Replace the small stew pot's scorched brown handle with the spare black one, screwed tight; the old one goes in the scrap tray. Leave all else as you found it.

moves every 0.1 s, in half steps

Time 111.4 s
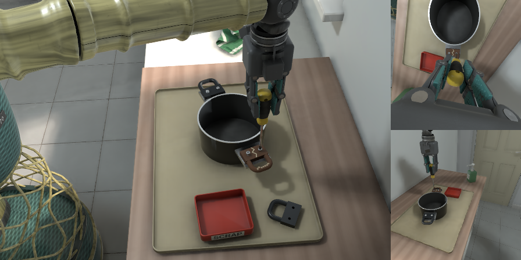C547 R530648406500600499597500526027e421578356

R502504502502386502500
R502504502502388502500
R502504502502392502500
R501504504502392502500
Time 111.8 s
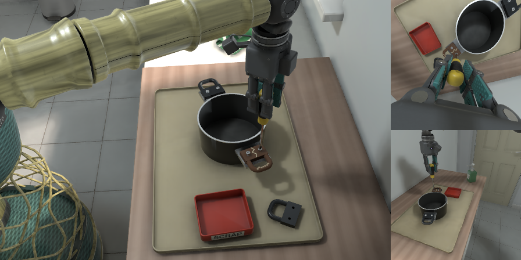C547 R531648406500600499546501589027e425585348

R501504504502392500500
R501504504502398500500
R501504504502404502500e507518489
R501504504502404502500
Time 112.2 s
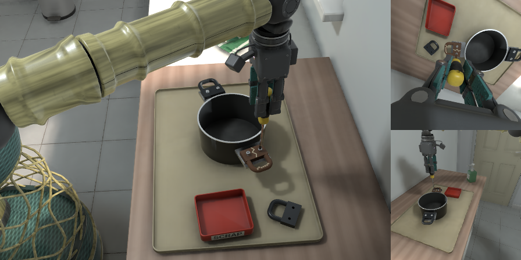C547 R531648406500600499473501596027e427591345

R499504506500400502500
R501504504502394502500
R500504502502392502500
R498504502502392502500
